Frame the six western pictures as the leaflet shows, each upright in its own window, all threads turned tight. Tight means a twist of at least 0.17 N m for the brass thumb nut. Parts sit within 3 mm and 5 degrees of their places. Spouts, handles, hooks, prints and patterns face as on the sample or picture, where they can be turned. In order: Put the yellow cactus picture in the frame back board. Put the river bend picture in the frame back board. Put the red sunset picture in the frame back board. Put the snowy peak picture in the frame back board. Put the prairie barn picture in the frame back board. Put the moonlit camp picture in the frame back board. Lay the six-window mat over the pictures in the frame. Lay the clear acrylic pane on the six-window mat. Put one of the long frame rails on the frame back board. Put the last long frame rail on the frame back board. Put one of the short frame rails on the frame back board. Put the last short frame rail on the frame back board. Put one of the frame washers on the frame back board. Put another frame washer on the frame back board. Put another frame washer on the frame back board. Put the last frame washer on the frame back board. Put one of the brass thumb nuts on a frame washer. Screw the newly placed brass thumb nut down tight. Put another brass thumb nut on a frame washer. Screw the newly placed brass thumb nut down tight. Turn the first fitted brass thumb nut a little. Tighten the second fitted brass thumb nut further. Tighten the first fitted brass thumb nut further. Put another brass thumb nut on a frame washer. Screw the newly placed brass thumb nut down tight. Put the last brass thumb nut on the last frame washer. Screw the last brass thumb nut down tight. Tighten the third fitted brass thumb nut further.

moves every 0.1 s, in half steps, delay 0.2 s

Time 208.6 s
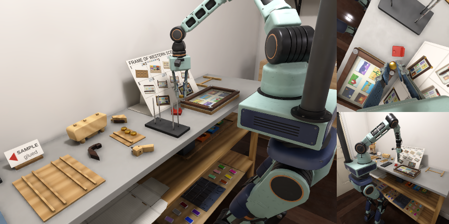C524 R513594517501600499402500483024e581474495

R514514528500474500500
R507508517500486500500
R503504507
hold
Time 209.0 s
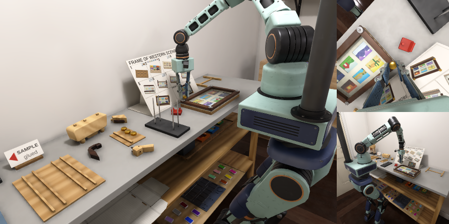C524 R517598525501600499408500460024e585480500

hold
hold
R497500505
R494502511
R492504514
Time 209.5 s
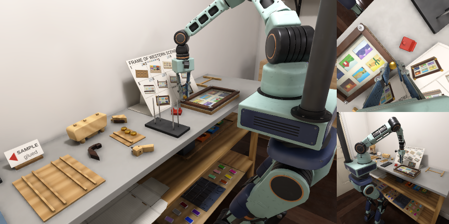C524 R517598525501600499409500459024e586481500

R494504511
R497504507
R498506502
R500506500
